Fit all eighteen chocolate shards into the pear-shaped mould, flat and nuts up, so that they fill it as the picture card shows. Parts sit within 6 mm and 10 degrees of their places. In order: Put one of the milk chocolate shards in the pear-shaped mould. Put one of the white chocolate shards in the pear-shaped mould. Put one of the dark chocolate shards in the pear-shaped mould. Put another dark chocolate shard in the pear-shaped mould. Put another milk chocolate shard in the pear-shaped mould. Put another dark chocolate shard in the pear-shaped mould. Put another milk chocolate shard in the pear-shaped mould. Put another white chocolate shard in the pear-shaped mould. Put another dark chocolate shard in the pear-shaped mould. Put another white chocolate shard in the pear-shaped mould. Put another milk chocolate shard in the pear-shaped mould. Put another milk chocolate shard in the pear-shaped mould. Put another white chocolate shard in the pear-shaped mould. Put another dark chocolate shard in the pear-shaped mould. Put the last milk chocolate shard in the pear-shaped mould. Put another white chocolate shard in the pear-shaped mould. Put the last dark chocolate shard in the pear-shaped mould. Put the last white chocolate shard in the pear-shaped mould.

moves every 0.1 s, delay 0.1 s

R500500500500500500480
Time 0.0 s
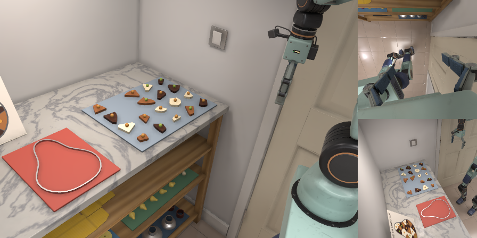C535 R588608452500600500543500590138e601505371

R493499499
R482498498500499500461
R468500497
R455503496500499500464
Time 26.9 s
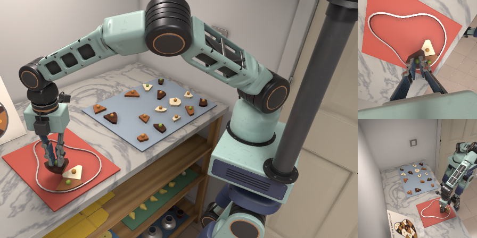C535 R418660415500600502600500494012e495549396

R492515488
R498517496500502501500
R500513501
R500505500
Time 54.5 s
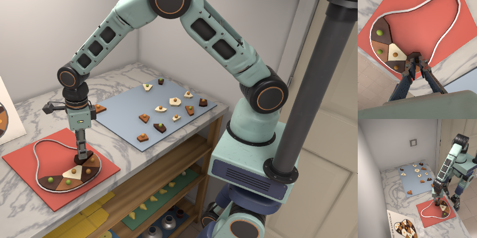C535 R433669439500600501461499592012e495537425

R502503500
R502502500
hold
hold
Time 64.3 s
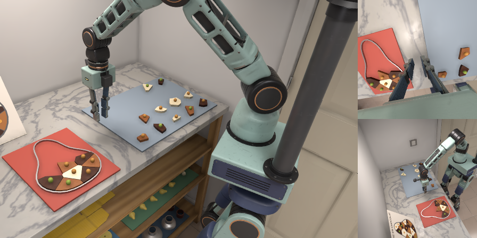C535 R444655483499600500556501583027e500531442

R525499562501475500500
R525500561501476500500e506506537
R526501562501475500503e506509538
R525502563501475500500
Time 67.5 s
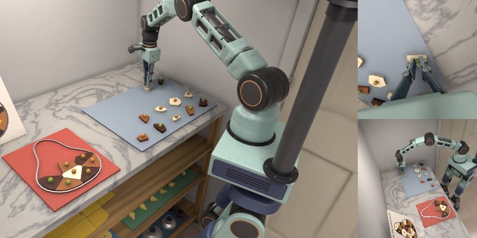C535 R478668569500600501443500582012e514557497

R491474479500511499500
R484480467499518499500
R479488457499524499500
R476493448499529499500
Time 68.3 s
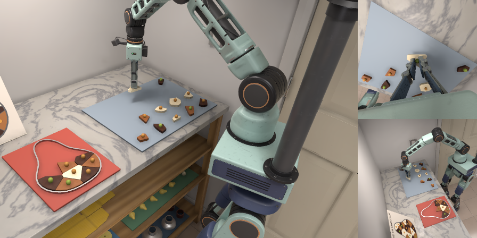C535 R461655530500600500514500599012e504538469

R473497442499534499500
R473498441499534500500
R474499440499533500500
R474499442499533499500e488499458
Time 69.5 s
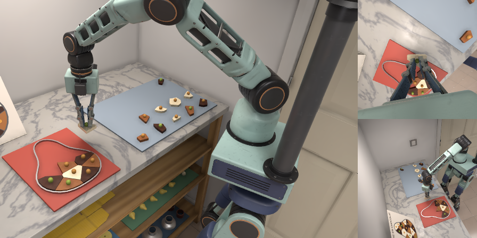C535 R429655457500600500600500498012e494540415

R474506444500533500500e495521462
R476507447500531500500
R479508454500527500500
R483510464500521500500
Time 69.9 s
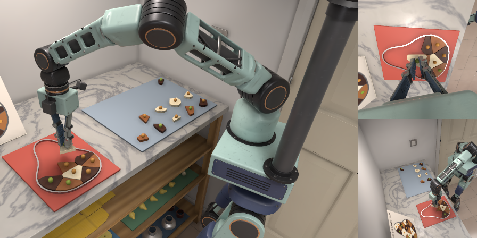C535 R419657433500600501588501453012e492550401

R488512474500515501500
R493516486499509501500
R498517496
R500513501
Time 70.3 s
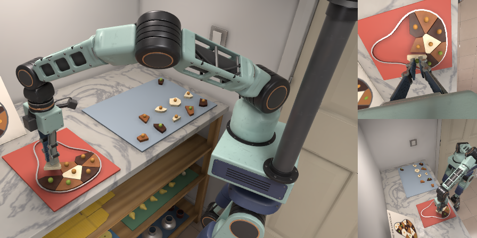C535 R414664423499600501577501437012e490556397

R500506501
hold
hold
R500501500
R500503499500499500500
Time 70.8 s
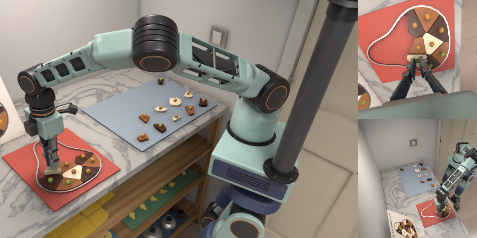C535 R414666423499600501577501437012e490557397

R501504499
R501503500
R501503500
R501504500
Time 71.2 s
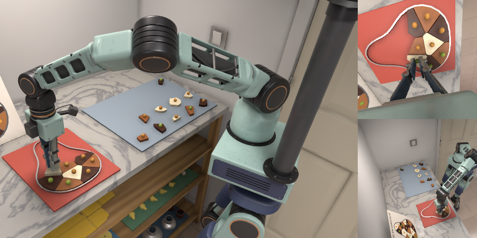C535 R414668423499600501578501437012e489557397

R501505500
R501504500
R501503500
hold
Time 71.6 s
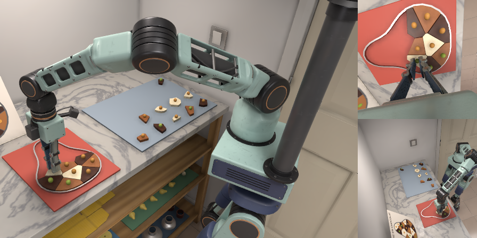C535 R415669423499600501578501437012e489558397

hold
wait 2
R500500500500501500510
R500500500500501500509
hold
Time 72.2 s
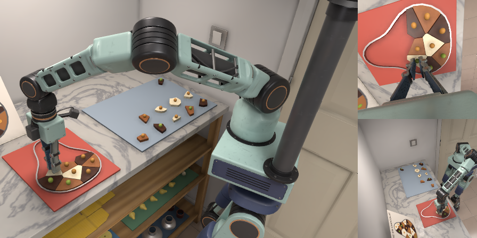C535 R415669423499600501577501437016e489558397

hold
R500495500
R500486500
R504478504
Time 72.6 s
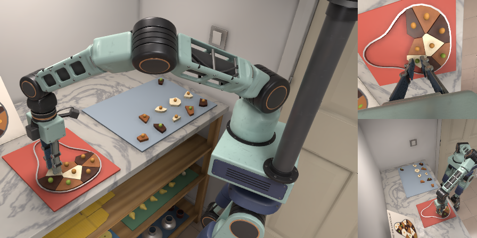C535 R415668423499600501577501437021e490556397

R512475511
R522479519e513478501
R532486528
R540492535501500499503
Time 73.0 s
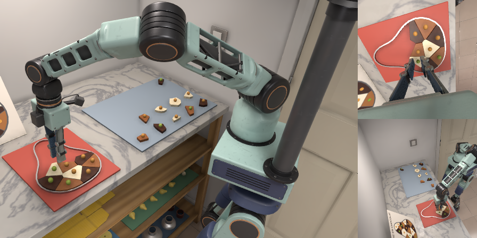C535 R422659429499600501577501437021e495546398

R545494541
R548495543
R548496544
R548496544e512480520
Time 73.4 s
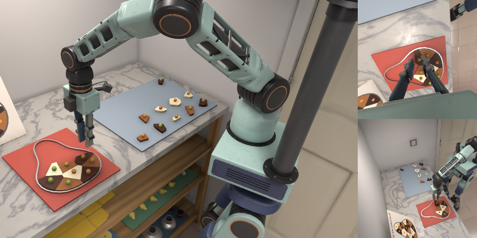C535 R441656448499600501577502437024e502534406

R547497543e511482521
R548497544e510484523
R548498544500500499503e509485525
R548499544e508487527
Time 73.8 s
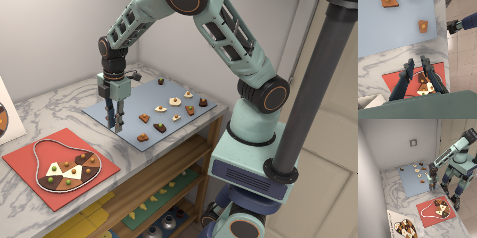C535 R462655467499600501577501436024e506527417

R548499544e508489529
R547499544e507491529
R547500544e506494530
R548501544e506496532
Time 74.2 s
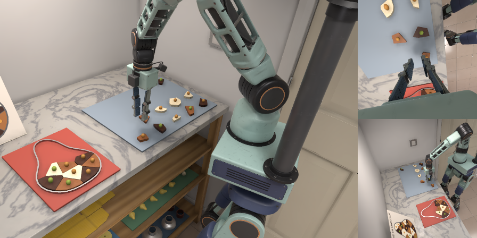C535 R482654487500600501577501436027e509523430

R549502544e505498534
R548502545501501500503e505500536
R547503545e505502537
R547504544e505505538
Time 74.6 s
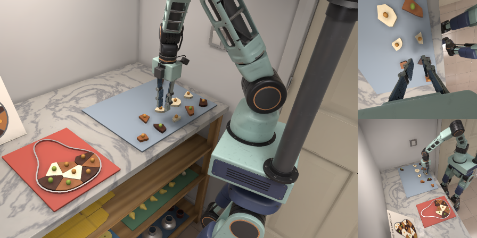C535 R503655506500600501577501436027e512522447

R547504543e506507539
R549504545e508509541
R547505544e509511541
R545506541e510513539
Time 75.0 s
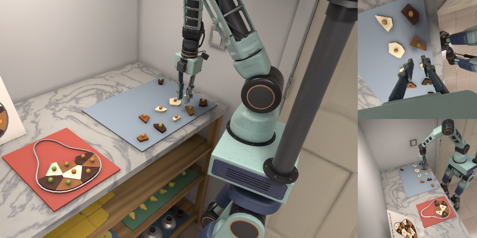C535 R524657526500600500577500436030e515526465

R542507539e511514537
R535508532e510514532
R526510524e508513526
R515510515501501500500e505509516
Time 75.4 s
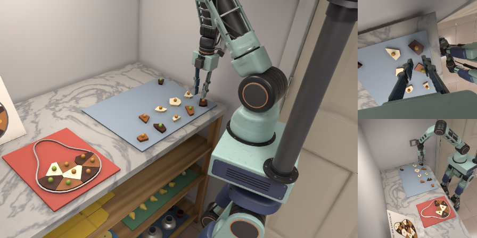C535 R541660541501600500577500436030e519532480

R507508506e502505508
R501504501501500500500
hold
hold
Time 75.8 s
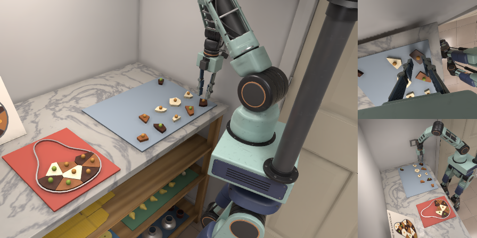C535 R543663544500600501576500436030e519534482

hold
R501508500
R502515499
R502515499
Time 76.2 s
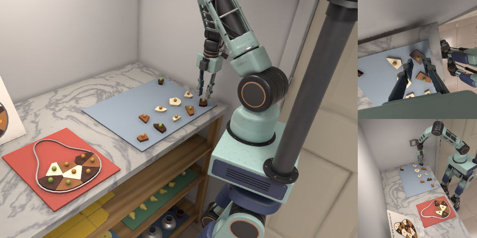C535 R544665544501600501576500435030e519535484

R501510500500500500470
R500505500
hold
hold
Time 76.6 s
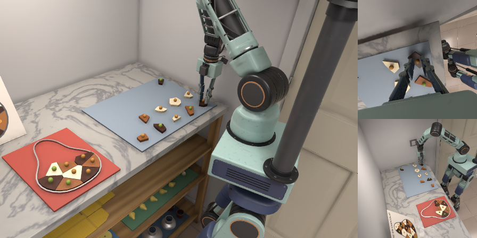C535 R544669544501600501576500435014e519537486

hold
hold
R500498500
R500490500
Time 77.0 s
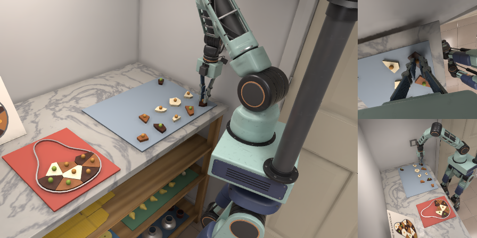C535 R544669544501600501576500435012e519537485

R499481499500499500500
R492475493500496500500
R483474485500492500500
R472480476500488500500
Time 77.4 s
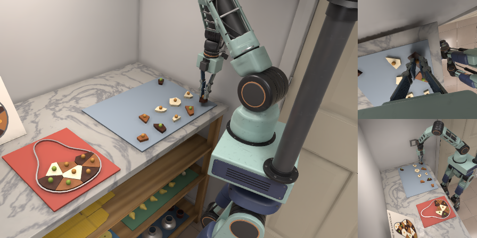C535 R541661542500600501579501439012e520530477

R463489469500484500500
R455493463499480499500e491486464
R451494460499478499500e491487463
R450495458500478500500e495488464
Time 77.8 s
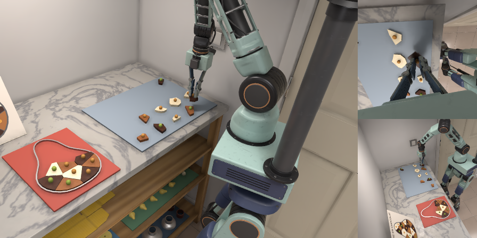C535 R524656527500600502592500461012e517523461

R451496459500478501500
R449497458499478500500
R450497459499478500500
R449498458499478500500
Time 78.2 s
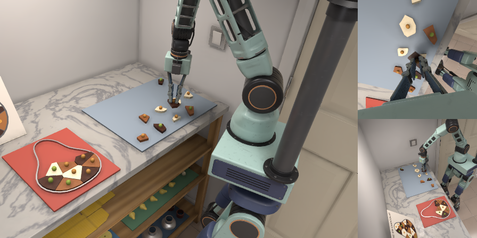C535 R503654509500600502600500493012e517519448

R450498458499478501500
R449499458499478501500
R449500458500478501500
R450501458500478500500e488506479
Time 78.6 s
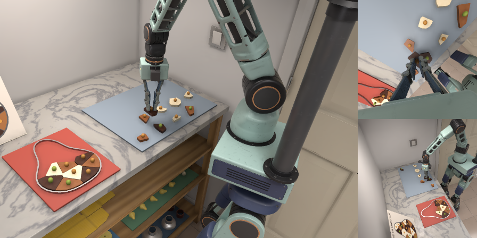C535 R481653490500600501596500526012e514519438

R449501458500478500500e486509480
R449502459499477500500e485510483
R450502459499478501500e485511485
R451503459499478501500e484513486
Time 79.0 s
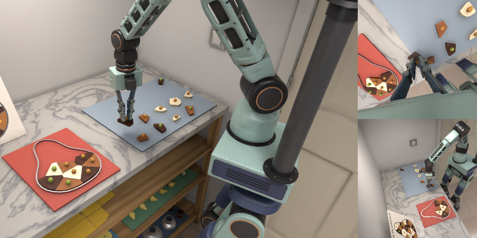C535 R459654472500600501582499557012e508524429

R450504459500478501500
R450505460500479501500
R451505460500479501500
R454506463499480501500
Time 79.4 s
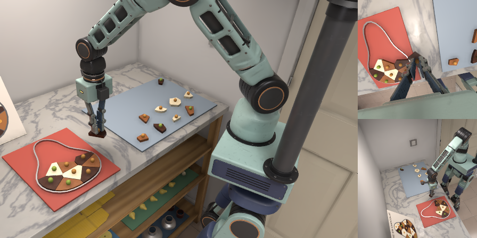C535 R438656453500600501559499581012e499532423

R458507466499482501500
R468510475499486501500
R478512482500490501500
R489516492500495501500
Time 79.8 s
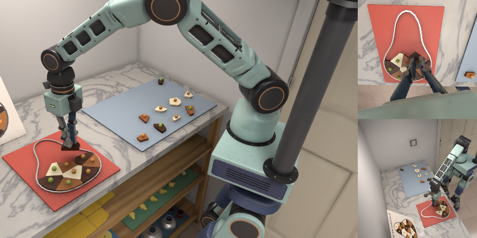C535 R422660439500600501537499593012e492541420

R496518497
R499513500
R500505501
hold
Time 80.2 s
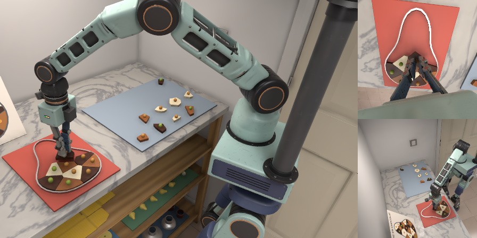C535 R420666438500600500534500594012e490544421

hold
hold
R501502500
R501505500
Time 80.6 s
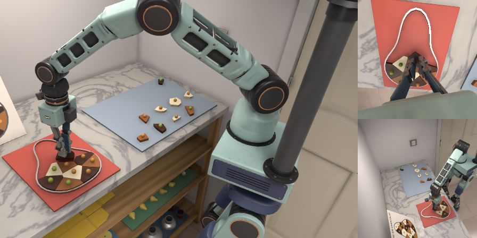C535 R420666438500600501535500594012e490544421

R501505500
R500503499
R500503499
R500504499
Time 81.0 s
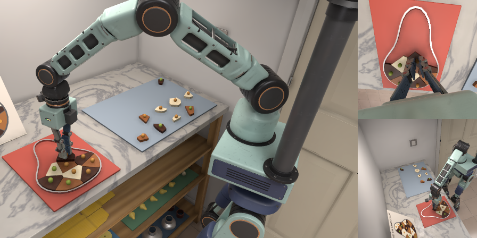C535 R420668438500600501535500594012e489545420

R500505499
R500504499
hold
hold
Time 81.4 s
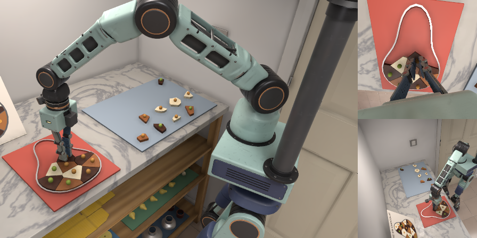C535 R420670438500600501535500594012e489546420

R500500500
hold
R500500500500500500510
R500500500500500500509
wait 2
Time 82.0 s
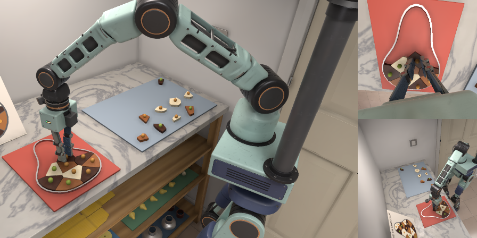C535 R420670438500600501535500594021e489546420

R500499500
R500491500
R502482502
R508475508e512483500
R516475517e515479503
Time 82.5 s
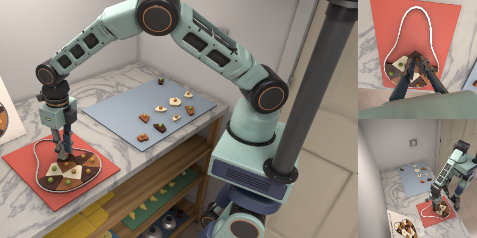C535 R421665438500600501535500594021e492542421

R525481527
R532489536500500500503
R539494543
R542495545500500499504
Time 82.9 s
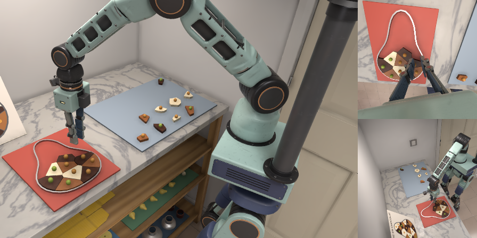C535 R432657451499600500535500594024e499532427

R544495548
R543495547
R544496548
R544497548
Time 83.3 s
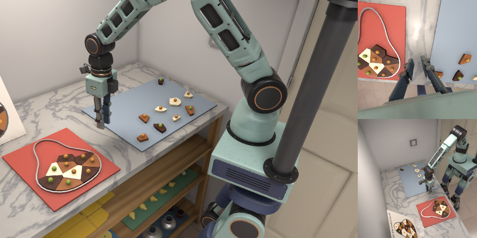C535 R451655472499600500535500594025e507525439

R543499547501500500503e514493521
R543499548e513495521
R543499547
R544500548500500499500
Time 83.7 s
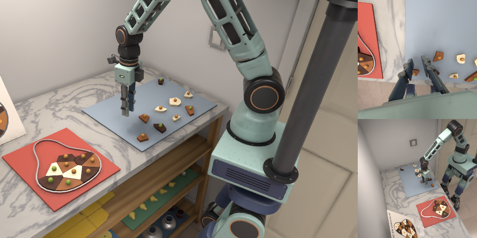C535 R469655493499600501535500594028e513522449

R544501548
R544501548
R544502548
R544503548
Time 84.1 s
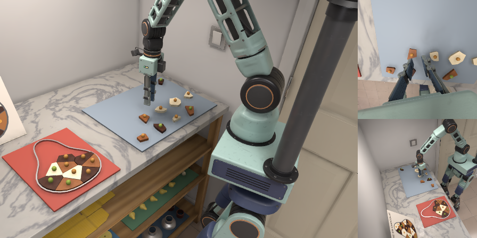C535 R488655514500600500535500594028e519522462

R543504548
R543504548
R544504549e510512530
R544505548
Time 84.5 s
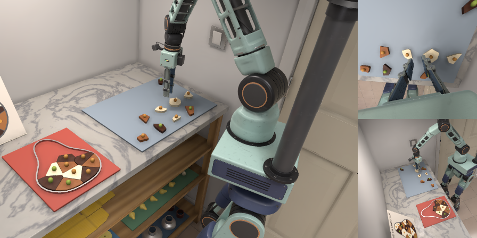C535 R507657536500600500535500594028e524526476

R540507544
R536508539
R528510530
R519511521
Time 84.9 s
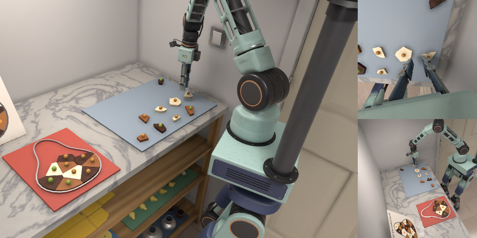C535 R524660554500600499535500594028e529533488

R509509511
R503505504
R500502500
R499501499501500500500
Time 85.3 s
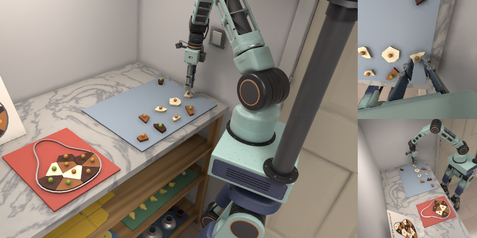C535 R527663558500600500535500594028e529535491

hold
hold
R501509500
R501518500
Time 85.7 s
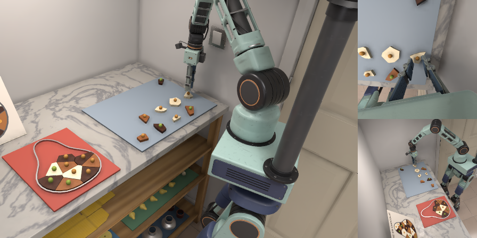C535 R527663558500600501534499594028e529536492

R500517499
R499510500500500500472
hold
R500502500
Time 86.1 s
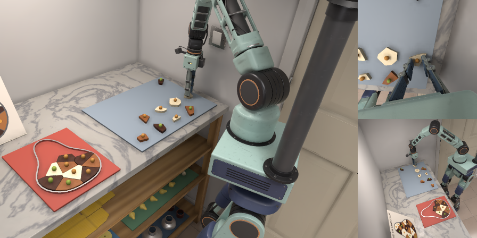C535 R527670558501600500534499594024e529539494

hold
hold
hold
R500498500
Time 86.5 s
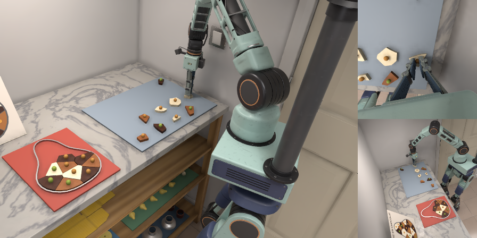C535 R527670558500600500534499594013e529538494

R500490500
R499481499
R492475491500503500500
R484473483500506500500
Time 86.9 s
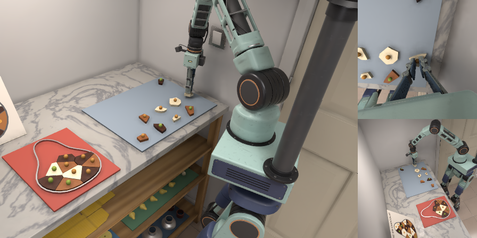C535 R527664557500600501535499594012e529534490

R475479472500510499500
R468488464499513499500e481486469
R461493457499516500500e478488466
R457494452499517500500
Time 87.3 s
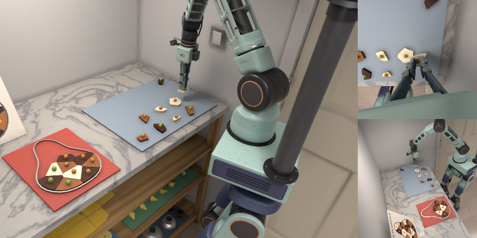C535 R515657544500600501550499586012e523527476

R457495452499518500500
R455496452499518500500
R455497451499518500500
R455498451499518500500
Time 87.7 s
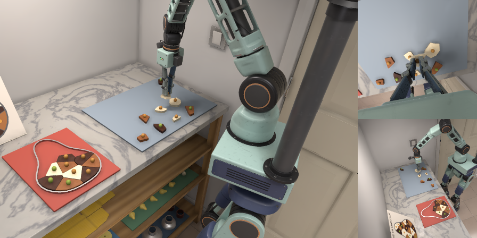C535 R496654523500600501571499570012e516523460

R457499452499518501500
R457499452499518501500e486500466
R456499452499518500500e484503465
R455501451500518500500e484506465
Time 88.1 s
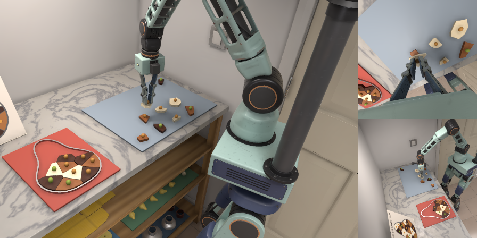C535 R477654502500600501588500548012e510523444

R455502451500518500500e485507466
R457502452500518501500e486509468
R456503452499518501500e486512468
R456505452499518501500
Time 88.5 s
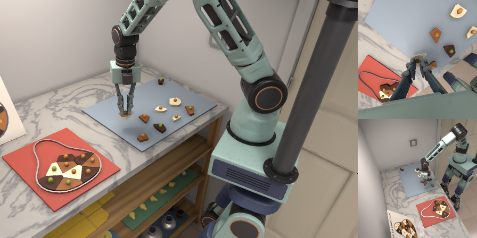C535 R458654480500600502597500523012e504527429

R456505452500518500500
R457505453500518500500
R459507455500517501500
R464508461500515501500
